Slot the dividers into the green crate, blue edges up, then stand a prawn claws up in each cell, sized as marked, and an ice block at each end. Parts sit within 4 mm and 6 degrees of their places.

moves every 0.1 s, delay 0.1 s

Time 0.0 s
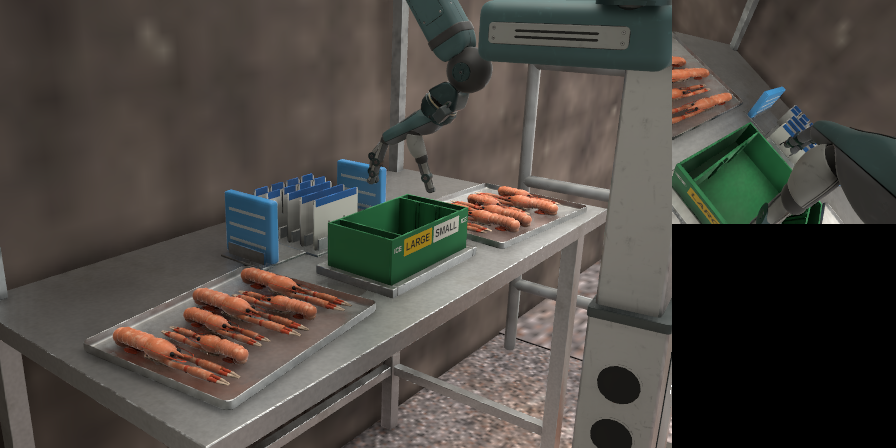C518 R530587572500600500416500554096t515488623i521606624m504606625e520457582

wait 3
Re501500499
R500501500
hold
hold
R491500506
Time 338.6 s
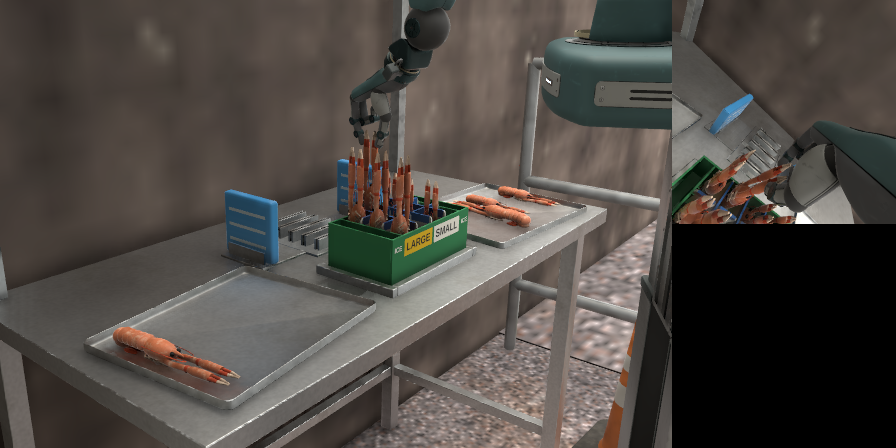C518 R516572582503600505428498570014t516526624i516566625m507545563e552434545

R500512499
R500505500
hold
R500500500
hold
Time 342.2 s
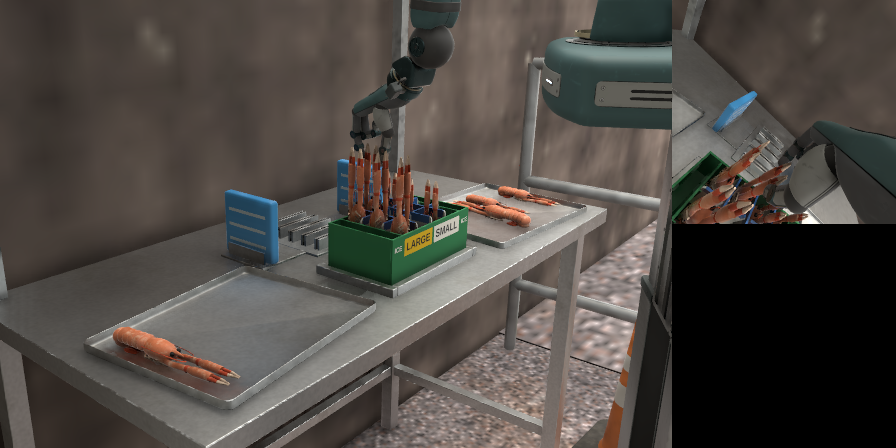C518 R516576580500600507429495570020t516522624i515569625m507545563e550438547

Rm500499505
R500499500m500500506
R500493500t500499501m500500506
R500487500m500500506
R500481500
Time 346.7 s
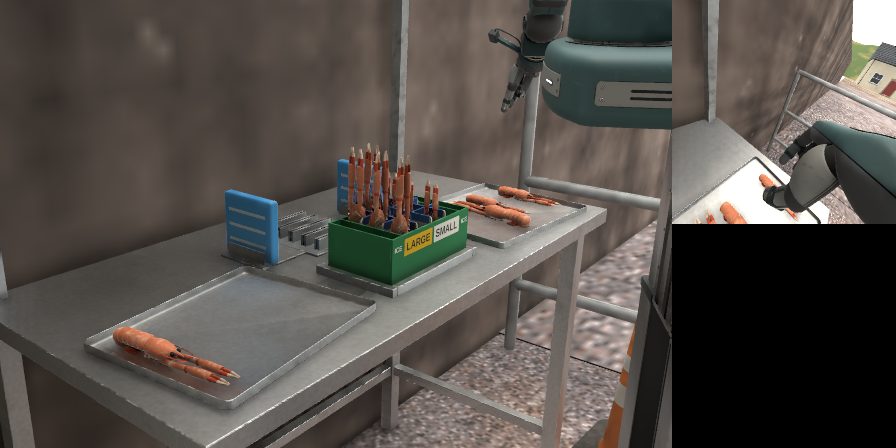C518 R604567664470593522553498585022t515521625i516573625m506544574e603452573

R548523512501512504500
R543531509501510503500
R537537507502508502500
R529544504502507502500
R521549500501505501500
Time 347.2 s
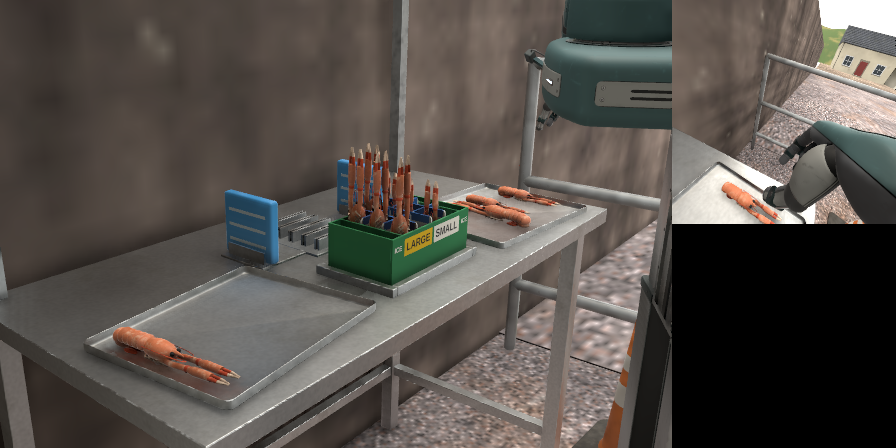C518 R627583670469590530568500573022t515521625i516573625m506544574e613470578

R512550497
R506546495501501500500
R502537495
R500526496
R500513497500500500500
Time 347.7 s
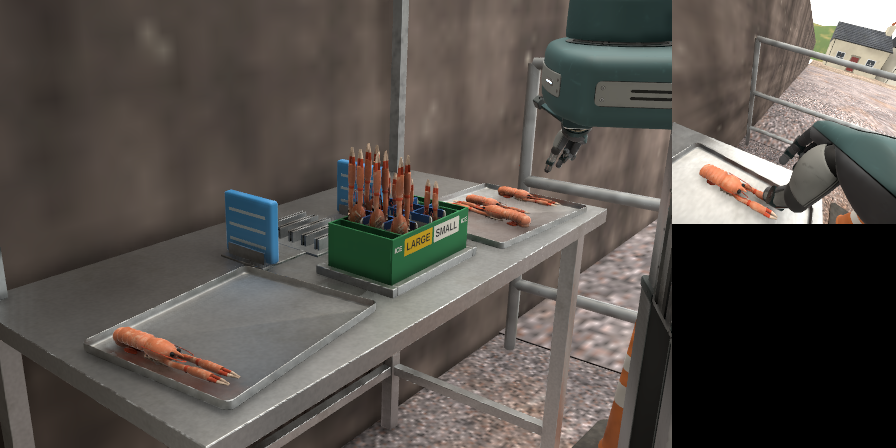C518 R631606669469590531571500570022t515521625i516573625m506544574e616489581

R500504498
hold
R500500500
R500501500
R500510500
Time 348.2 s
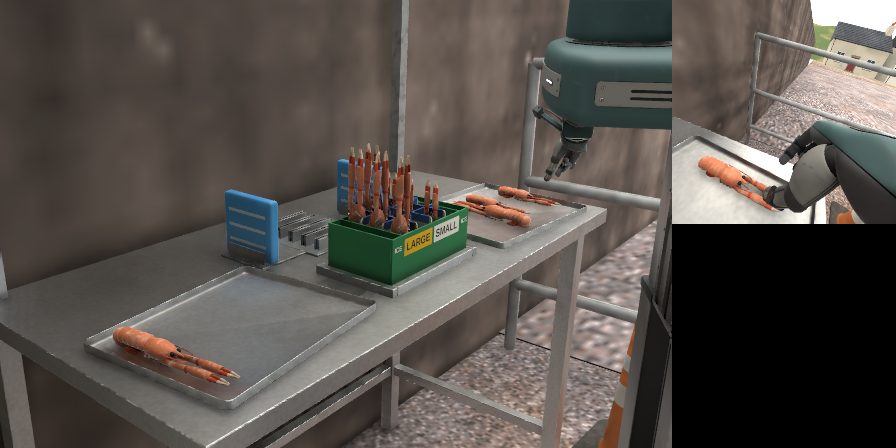C518 R631608669469590531571500570022t515521625i516573625m506544574e616490581

R499519499
R499525498
R499526499500499499500
R500523499
R500517499500500500500
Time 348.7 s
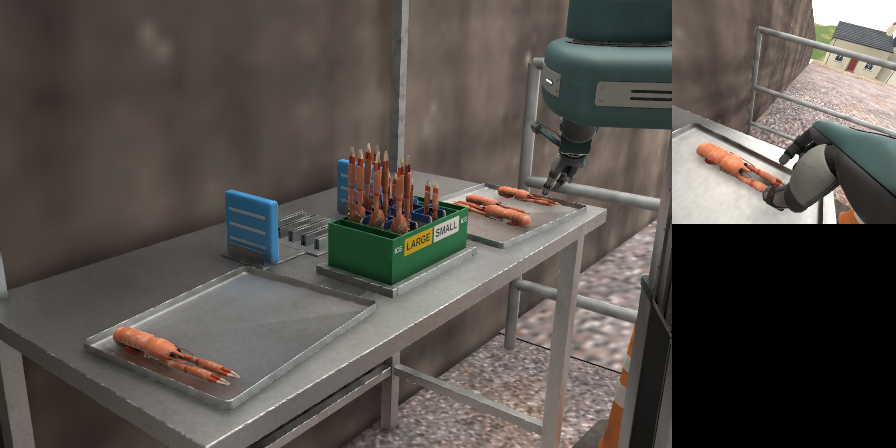C518 R630620668469590530570500571022t515521625i516573625m506544574e615502580

R501514499
R500512499
R500507500
hold
hold
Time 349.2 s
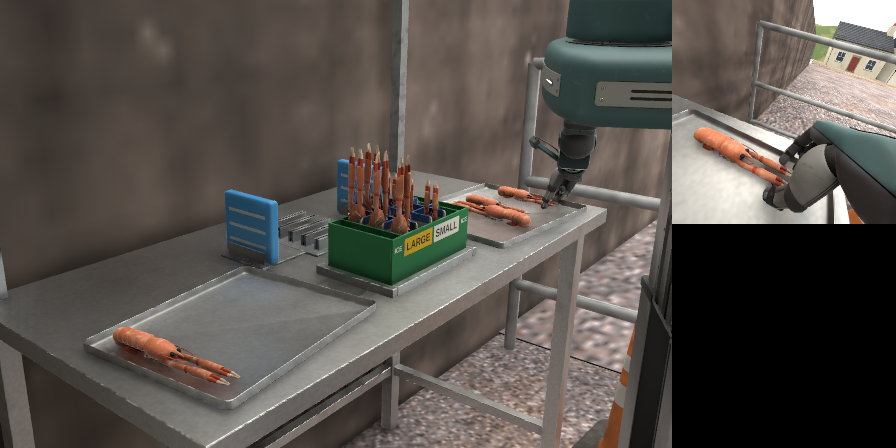C518 R630625668469590531571500571022t515521625i516573625m506544574e615508580

Rt500506500i499495500
hold
Ri500495500
Rt499506500i500494500
Rt499506500i500494500
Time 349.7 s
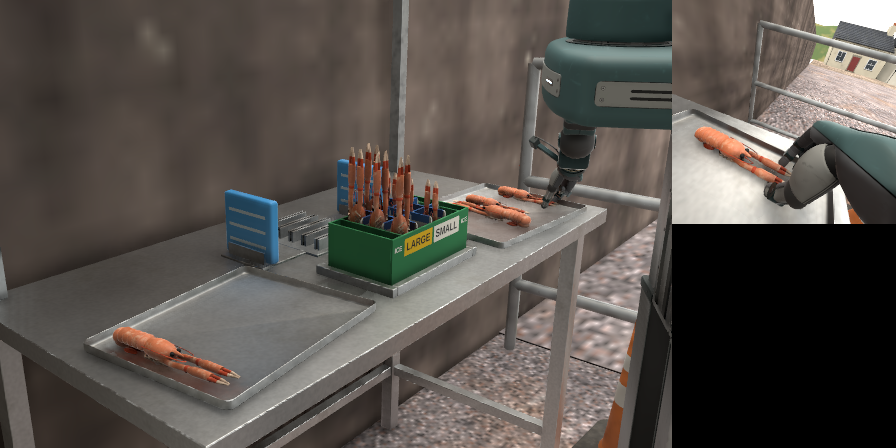C518 R630625668469590531571500571015t516526625i515567626m507544574e615508580

Rt499502499i500499499
Rt500506498i501496498m500500499
Rt500508497i501493498m500500497
hold
Rm500500497
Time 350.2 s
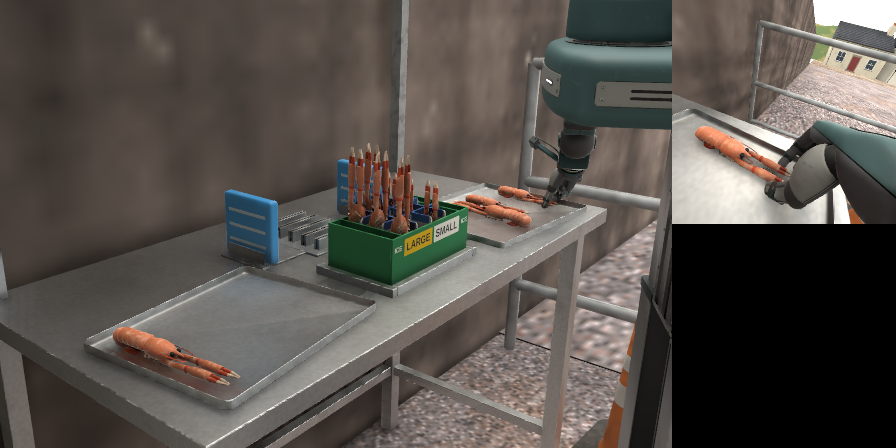C518 R630625668469590531571500571012t516528624i515566625m507544572e615508580

Rt499504499i500496499m500500497
Rm500500497
hold
hold
R500497500
R500492501
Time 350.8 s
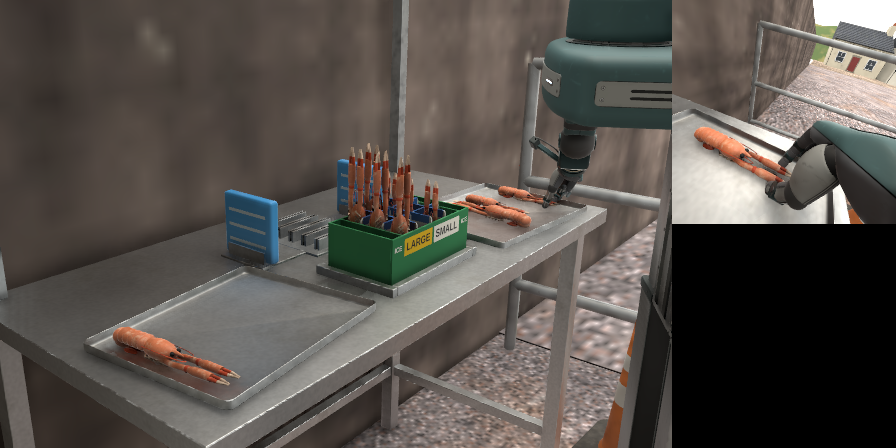C518 R630625668469590531571500571012t516528624i515566625m507544568e615507580

R500484503
R499476504499498499500
R498468508498496497500
R496464512496493495500
R495464519494488492500
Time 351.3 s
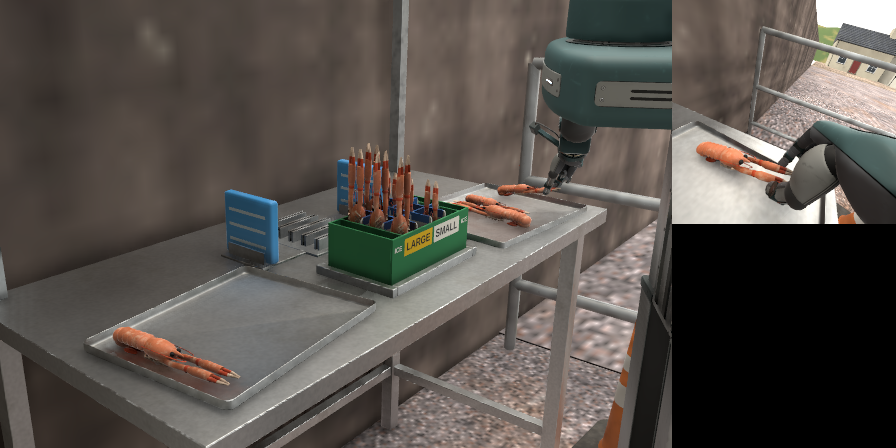C518 R630613670471592528568499574012t515528624i515566625m507544568e615495581

R493466526493484489500
R489469531492480487500
R484472532492477486500
R479472530493478487500
R472470526495480489500
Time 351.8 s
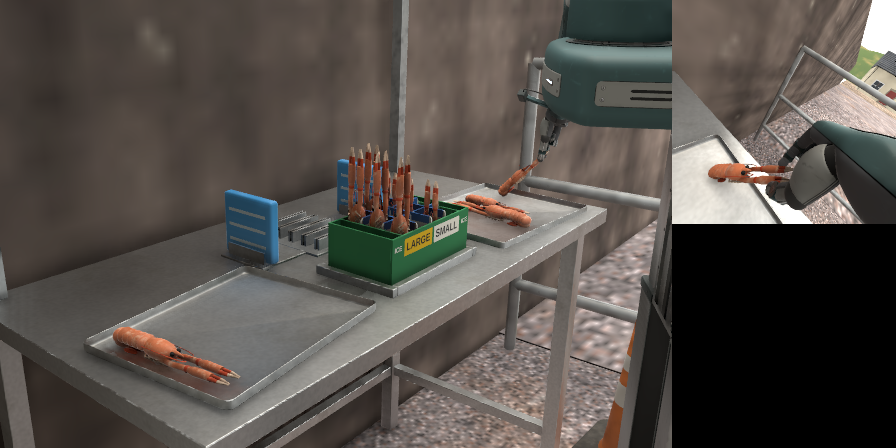C518 R625597684487599507538499592012t515528624i515566625m507544568e610495582

R467467519497483492500
R462466512499486494500t501504500
R458466504500488496500
R455470497500489497500
R453475491500489497500
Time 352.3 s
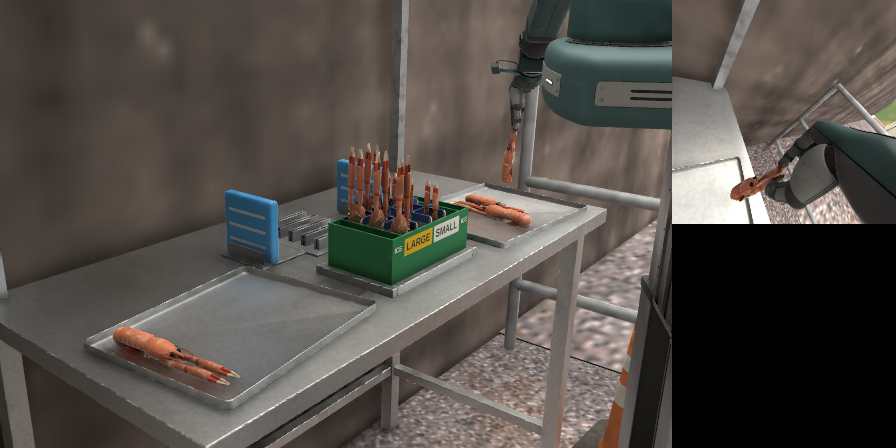C518 R606580691499600501510499599012t515528625i515566625m507544568e600485583

R451478486501488497500
R451481481501488497500
R451482477500487496500
R453483473500487496500
R455483470501488496500
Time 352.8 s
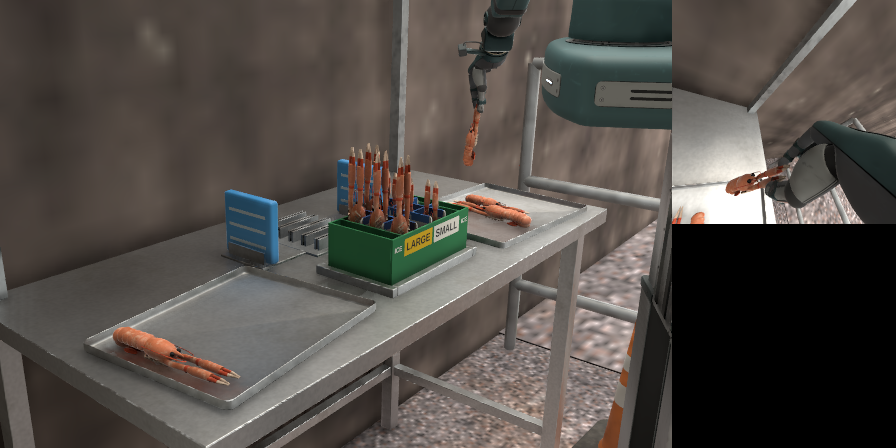C518 R581569682506600503487498599012t515528625i515566625m507544568e588465579

R457484466501488497500
R459484464501488496500t501505499i501495499
R462485461501488496500t501506499i501494499m500500499
R464485459500488496500t501507498m500500498
R467485456500488496500i501493498m500500498
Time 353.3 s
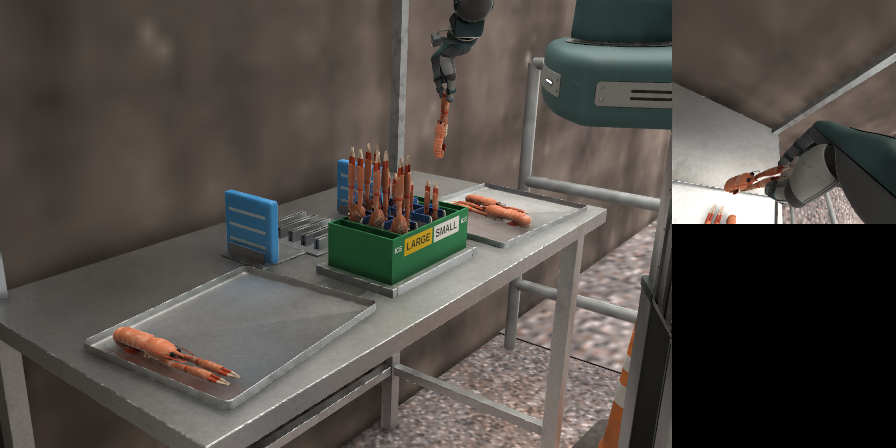C518 R560560663512599508465497594012t516528625i515566625m507544568e579447569

R470486454501488496500m500500498
R473487453501488497500
R475488452501488497500i501494499
R478488449501488497500
R481489448501488497500
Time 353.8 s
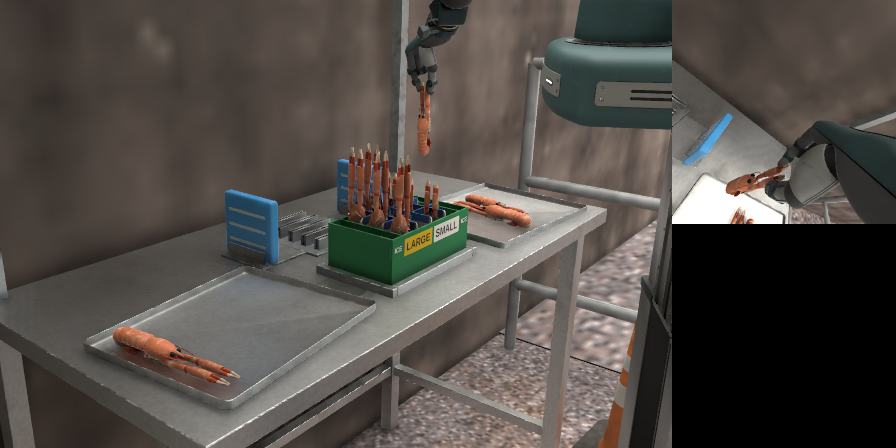C518 R546553638516598514444497583012t516528624i515565625m507544565e574431554

R485490447502488497500
R488490447502489497500
R491491446501489497500
R493492447501489497500
R496494450501490497500
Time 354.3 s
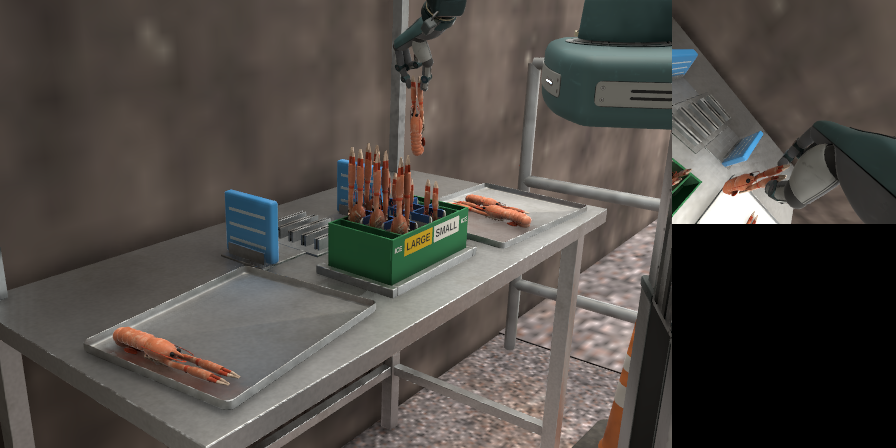C518 R540547609518596522428498569011t516528624i515566625m507544565e574420538

R498495455501491497500
R500496464501492498500
R501497473501494498500
R500498482500496499500t500505499
R500499490t500503499i500496499
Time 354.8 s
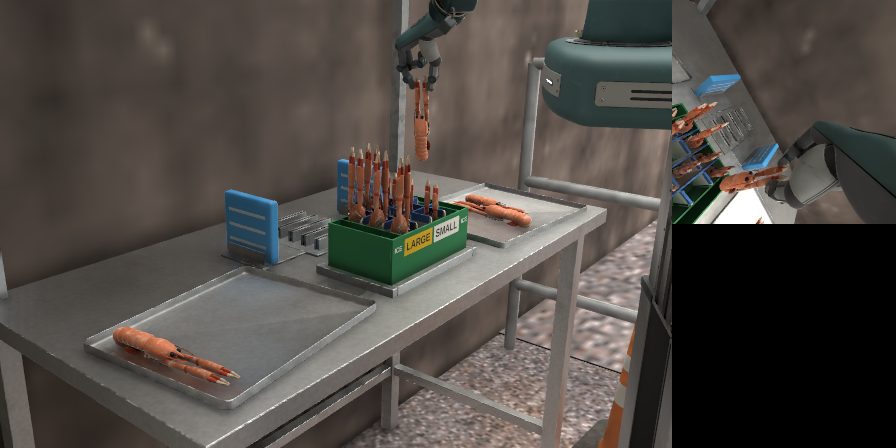C518 R540545590519594527418500558011t516528624i515566625m507544565e576415528

Rm500500501
Rm500500502
Rt500504499
hold
hold
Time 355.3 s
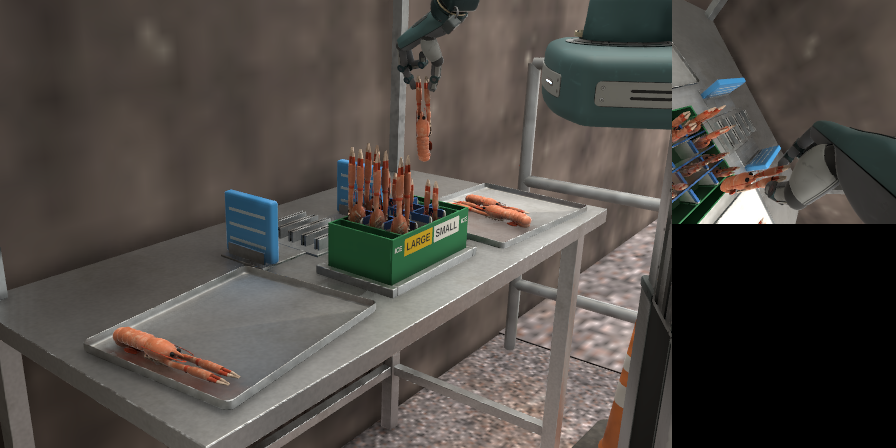C518 R540545588519594527418500557012t516527624i515566625m507544567e576415528

hold
R501500501499502501500
R502501502498504502500
R503501503497506503500
R504500505496508504500
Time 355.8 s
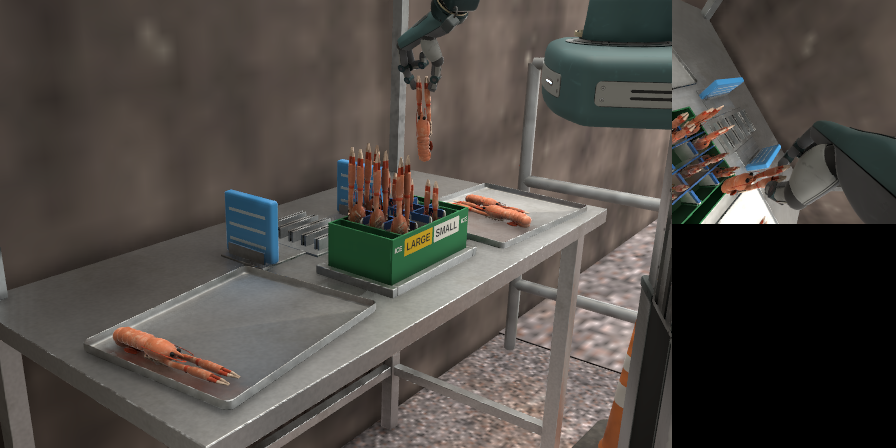C518 R540545589518595525420499561012t516527624i515566625m507544567e576415528

R505500505496510505500
R505502506496511506500
R505505506496511505500
R504510506496510505500
R504516505497508504500
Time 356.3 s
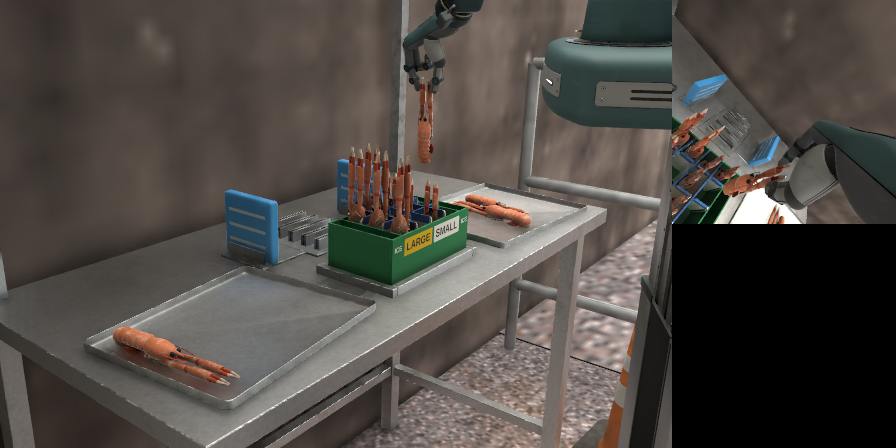C518 R542547591512598514433498575012t516527624i515566625m507544567e576416532

R503522503498505502500
R502525502499503501500
R501524501
R500520500
R500514499
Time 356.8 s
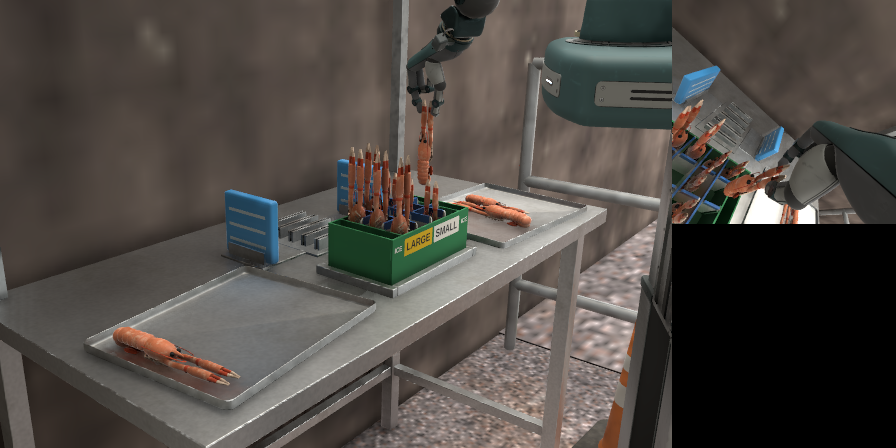C518 R543559592510599510439498579012t516528624i515566625m507544567e571424543

R500508499
hold
hold
hold
R500503499
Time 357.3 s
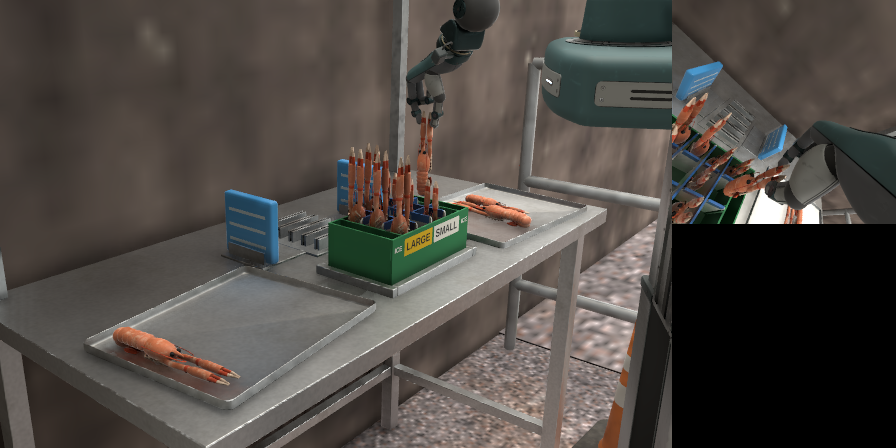C518 R543562592510599511439498579012t516527624i515566625m507544567e570425545

R500506499
R499510500
R499515500
R499524500500500500500
R499532500
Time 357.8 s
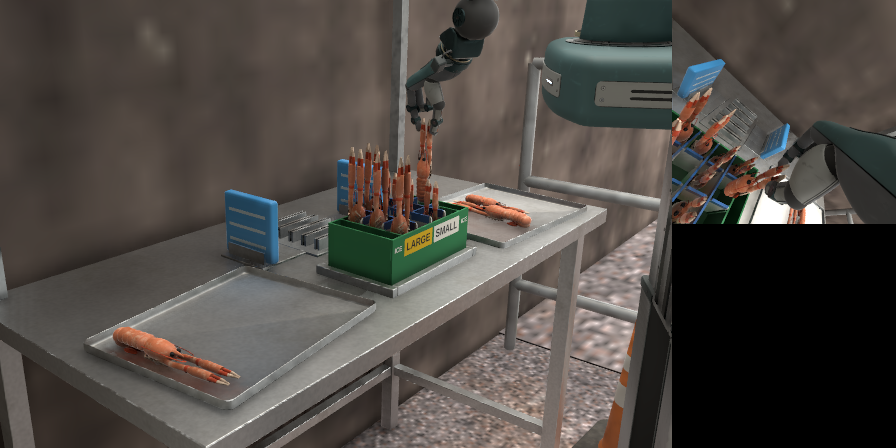C518 R543568592510599510439498579012t516528624i515566625m507544567e566431551

R500538500
R500540500
R500534499
R500526499
R500518500t500505500i501495499
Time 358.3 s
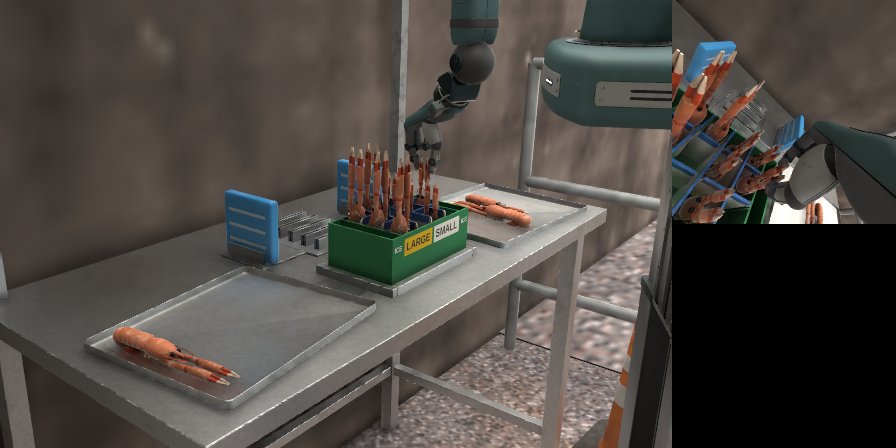C518 R543587592510599510439498579012t516528624i515566625m507544567e560448563

R500512500m500500501
R500506500
Rt499504499
Rt500504499
hold
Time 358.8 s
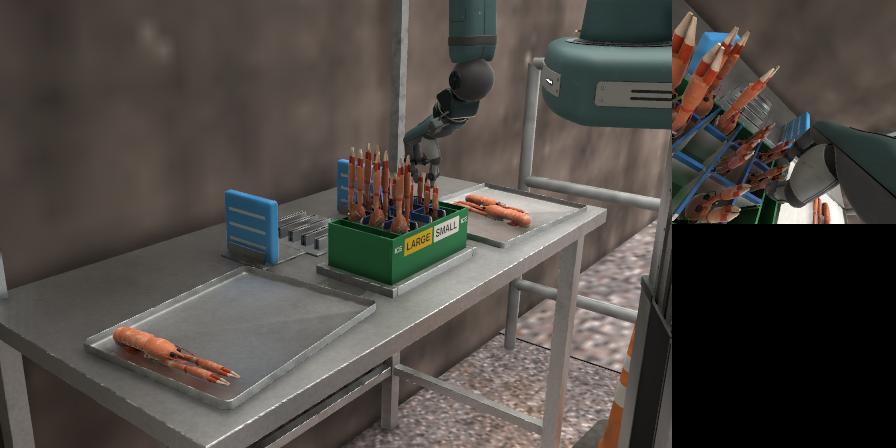C518 R543591592510599511439498579012t515528625i515566625m507544568e559451564

Rt501505499i501494499
R500501500501498498500t501506499m500500499
R500501500502495497500t501507498i501493498m500500498
R501501500503494496500
R501501501504493496500m500501498
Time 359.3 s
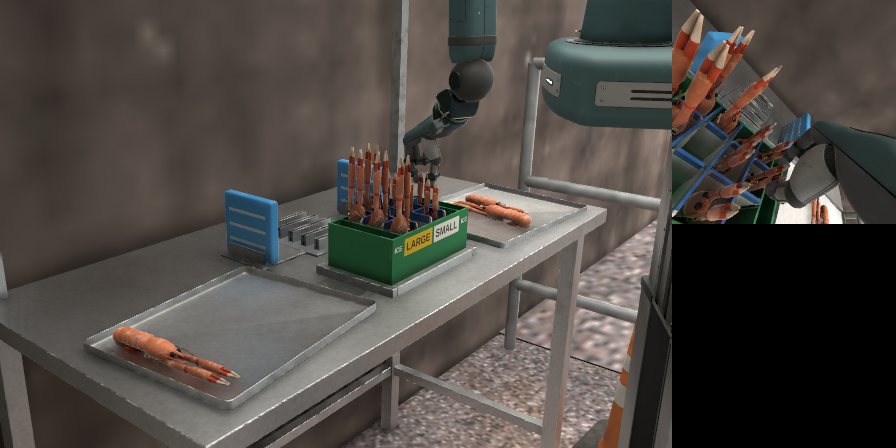C518 R543591592512598513435498576011t515528624i516565625m507544566e559451564

R501501501503493496500
R501501500502495496500t501505499i500495499
R500501500501497498500t500502500i500498500m500499500
Rt500499500i500501500m500499501
Rt500497500i501503500
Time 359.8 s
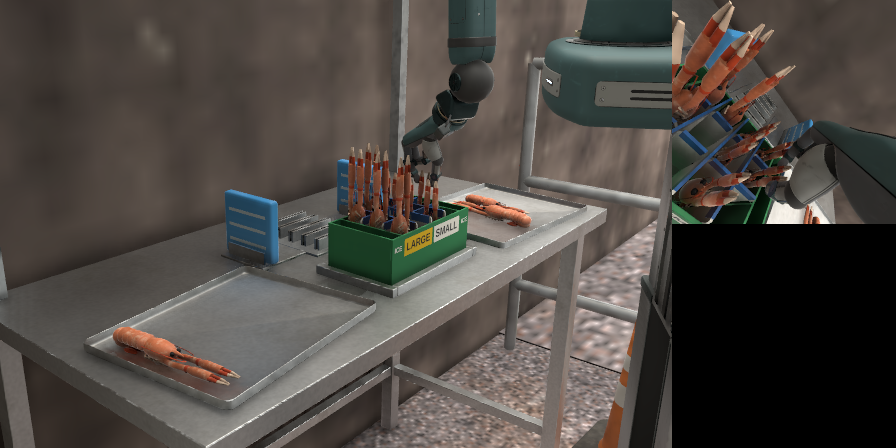C518 R543591593516597519429498570012t515528624i515566625m507544565e559452565

Rt500496500i500503500
hold
Rm500500501
Rt500499500i500501500m500500505
R500498500i500501500m499500506
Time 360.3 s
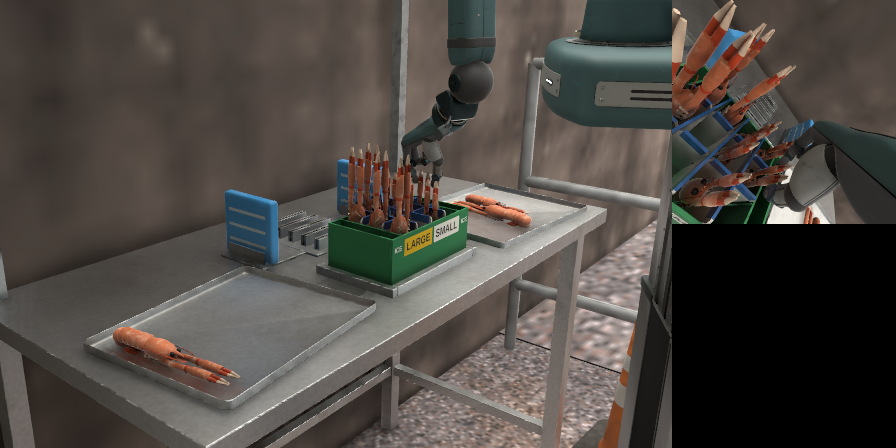C518 R543592593516597519429498570018t515524624i515569625m507544566e559452565

R500490500i500501500m499500506
R500481500i500501500
R500471500m500500502
R501464500
R500461500m500500501
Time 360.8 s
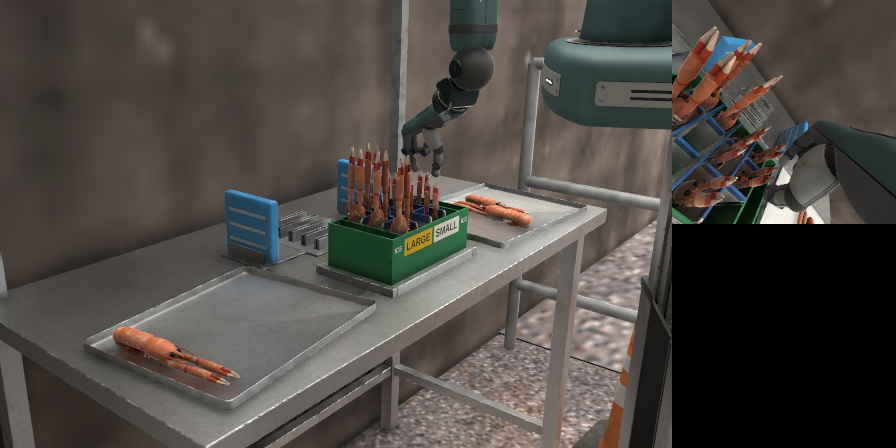C518 R543582593516597519429498570019t515523624i515571625m506543573e562441558

R500461500
R500468500
R500478500
R500489501
hold
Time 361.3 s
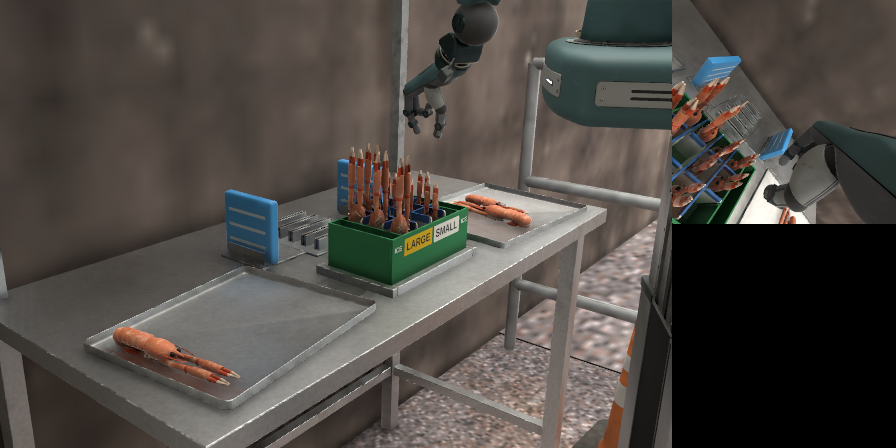C518 R543565593516597519429498570019t515523624i515571625m506543574e568428548

hold
R500500500
hold
B507500505
B519500513
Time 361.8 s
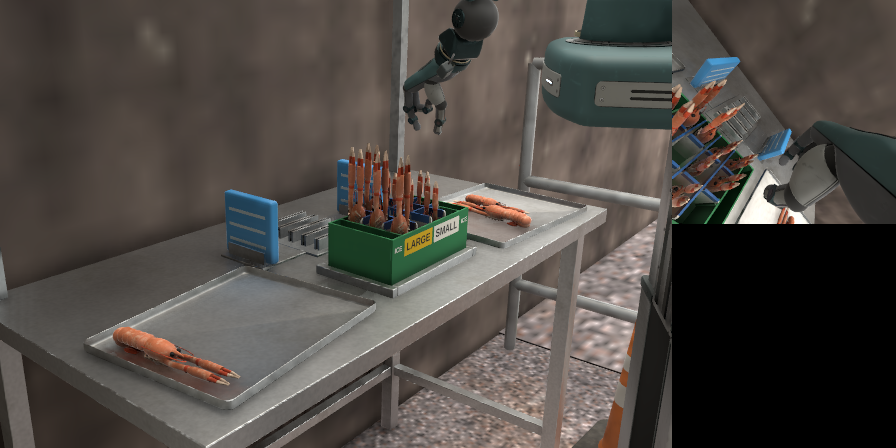C518 R543565593516597519429498570019t515523624i515571625m506543574e567428548

B533501522
B544501529
B553502534
B559502538
R500500499 B562502540
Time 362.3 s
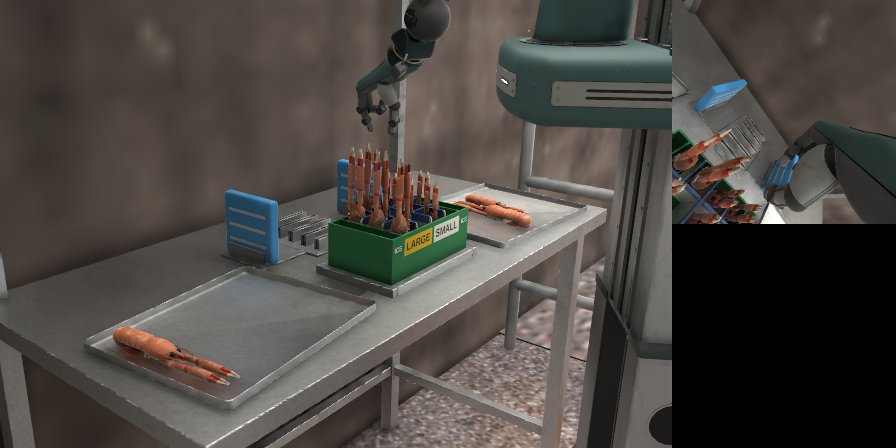C518 R512565589514597520422498562019t515523624i515571625m506543574e537428546

B562502540
B558502539
B552502534
B543501527
B531501520
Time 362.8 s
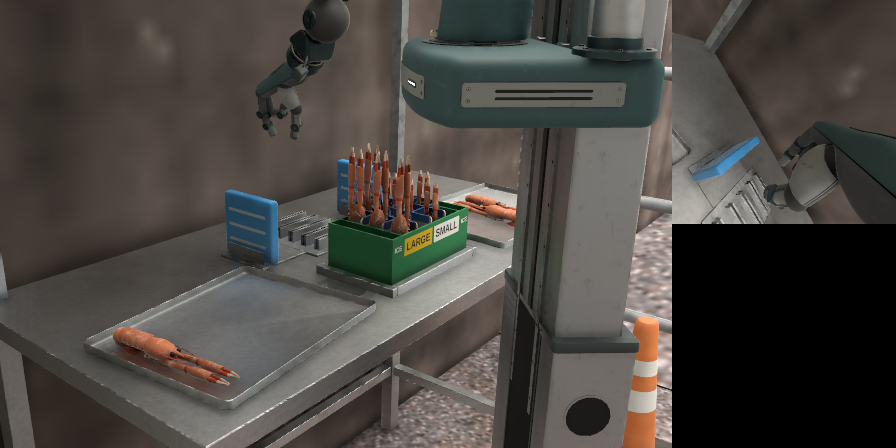C518 R469565578511597522414499551019t515523624i515571625m506543574e502428540

B518501512
R502499501 B506500503
B499500492
B497500481
B496500471
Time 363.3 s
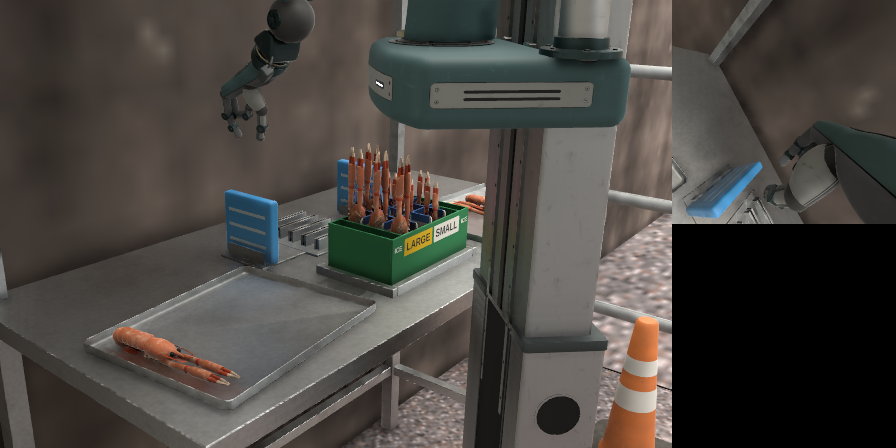C518 R462565577511597522413498550019t515523624i515571625m506543574e498428540

R499500500 B495501461
R501500500 B494501452
B493501444
B492501438
B491501432
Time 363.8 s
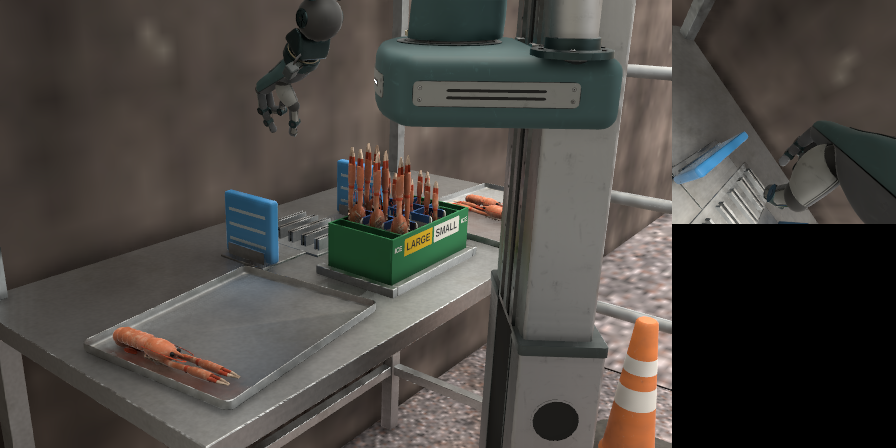C518 R480565591515597520423498564019t515523624i515571625m506543574e510428549

R500500500 B490501427
B490501423
B490501421
B490501420
R500500500 B490501421
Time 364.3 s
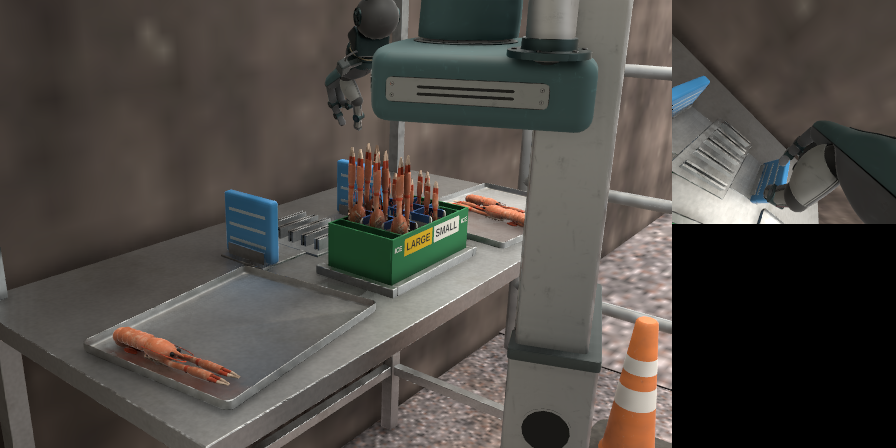C518 R514565606520597515444498583019t515523624i515571625m506543574e531428558

B490501423
B491501427
B492501433
B492501439
B493501446
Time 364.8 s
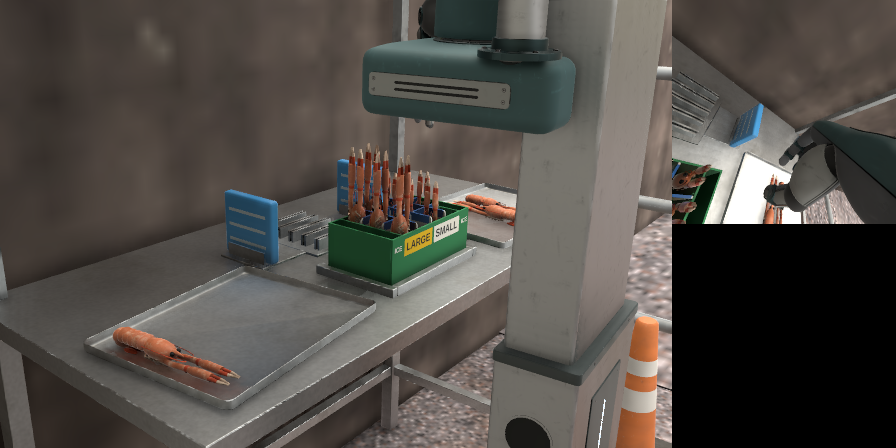C518 R550565612523597509469498595019t515523624i515571625m506543574e552428560

B494501454
B496501463
B497501473
R499500500 B498501483
R499500500
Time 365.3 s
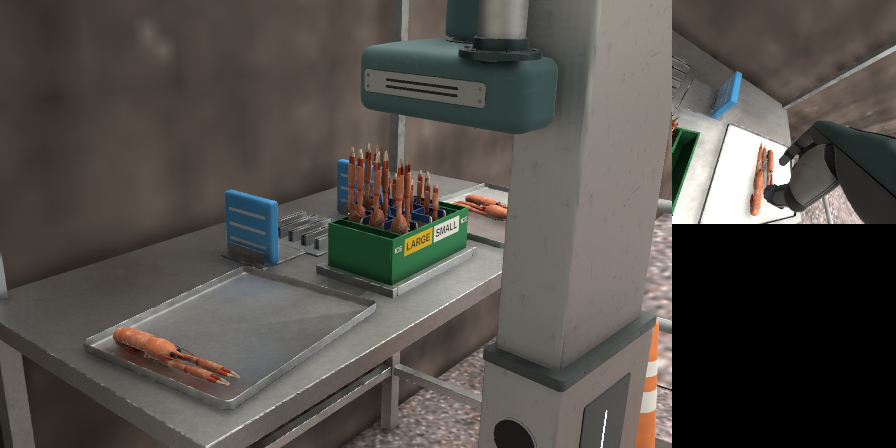C518 R568565610524597506483498599019t515523624i515571625m506543574e562428559

hold
hold
hold
hold
R500501501500501501500t500498500i500501500 B500500500
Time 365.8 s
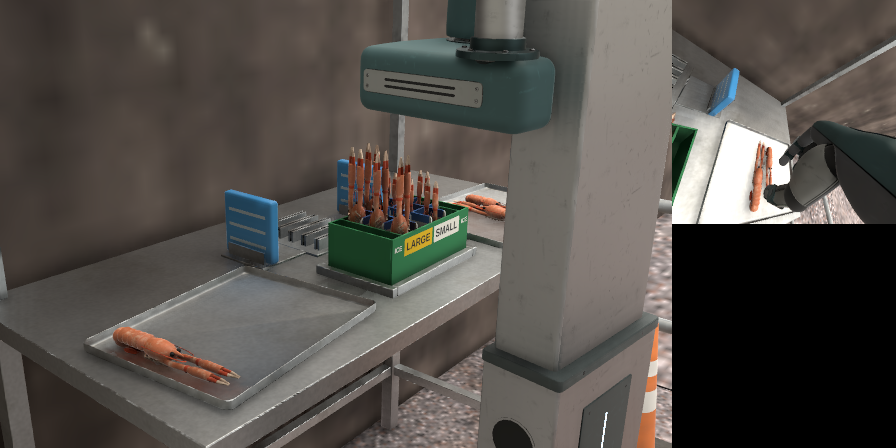C518 R569565610524597506483498599019t515523624i515571625m506543574e562428559

R501505510501504503500t500495500i500504500
R502510520503508506500t500496500
R503516531504513510500
R504520538505516513500
R504523541506518515500
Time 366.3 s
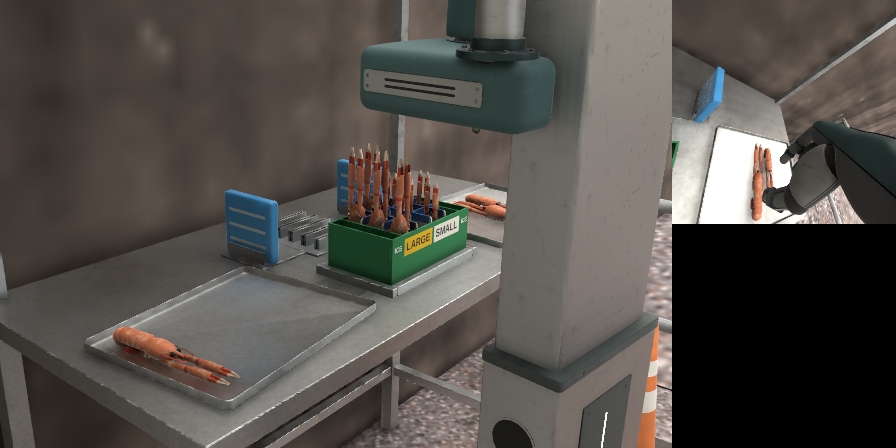C518 R570571620513599507499493600025t515519624i515575625m506543574e564436568

R504525541507519516500
R505527541507519516500
R506529540508519517500
R507530539508520518500
R508532537508520519500
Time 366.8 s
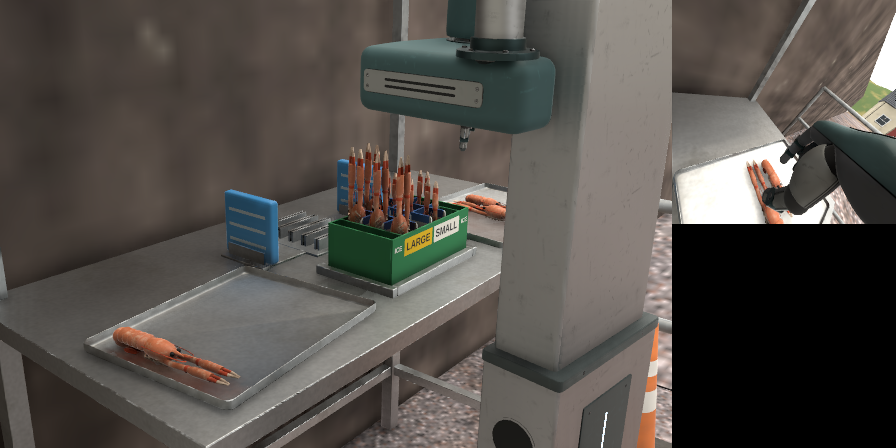C518 R571585643487597519536487592025t515519624i515575625m506543574e567456581

R508533535509520519500
R508534532509520519500
R509533528509519519500
R509530523508517518500
R507524516506514514500
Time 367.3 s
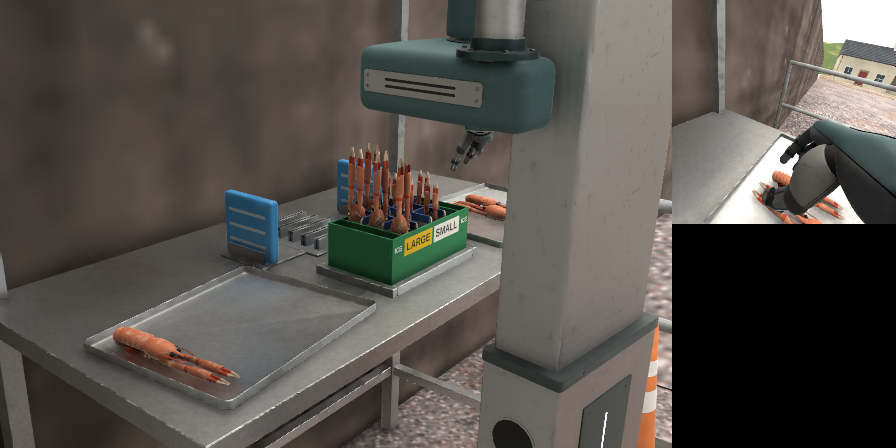C518 R574602661465584541570494572025t515519624i515575625m506543574e569481588

R506517510505509510500
R504509505503505505500
R502503501501502502500
R501500500
hold
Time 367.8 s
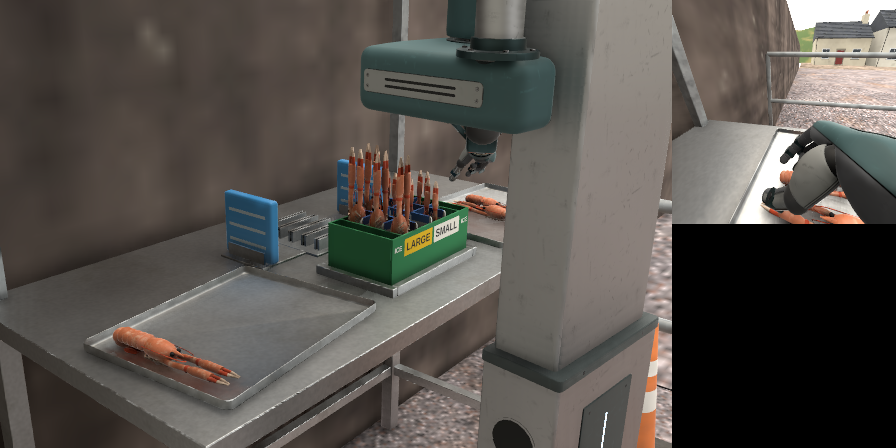C518 R576608665460577550578500563025t515519624i515575625m506543574e570488588

R500501500t500502500i500499500
R500510499t500501500i500498500
R499520498
R498525498500499499500
R498527498
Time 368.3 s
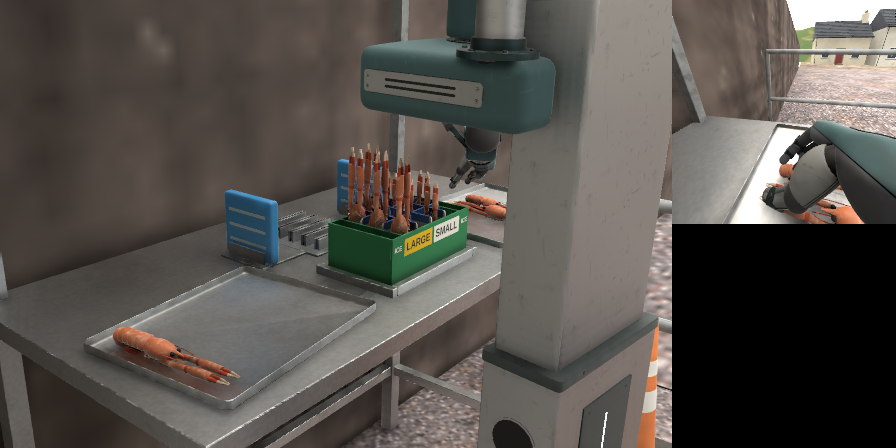C518 R575615665460577549578500563023t515520624i515573625m506543574e570494588

R499523499
R500517499
R501514499
R501512499
R500507500
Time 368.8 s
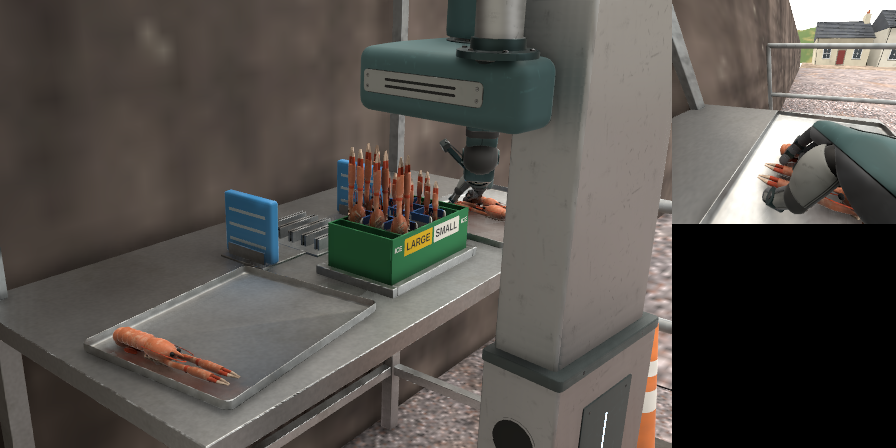C518 R575625665460577549577500563023t515520624i515573625m506543574e570504588

hold
hold
Rt500504500i500495500
hold
Rt500504500i500495500
Rt499504500i500495500
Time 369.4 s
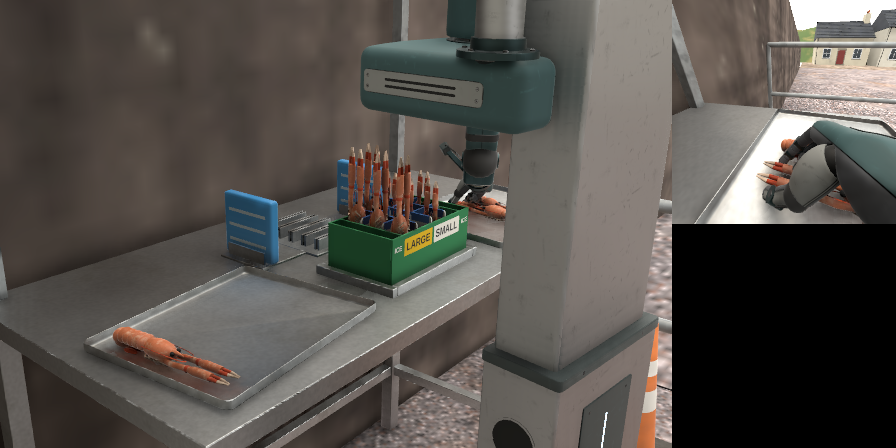C518 R575626664460577549577500563018t516523624i516569626m506543574e570505588

Rt499501500i500499500
Rt499505499i500495499m500500499
Rt500509498i501491498m500500497
Rt500512497i501488497
Rt500507498i501493498m500500497
Rt499505499i500495499m500500497
Rm500500497
Rm500500497
Rt500505499m500500497
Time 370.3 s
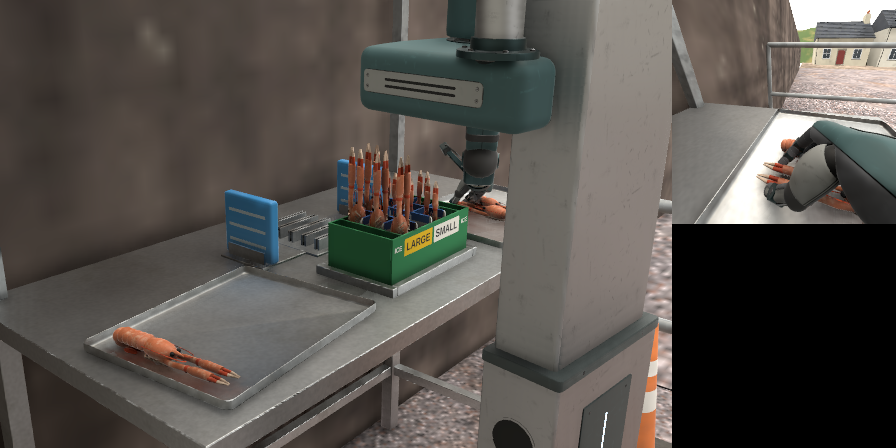C518 R575626665460577549577500563015t516525624i515567625m506544568e570505588

hold
R500500500
R500497500
R501492500
R501484500
R501476499
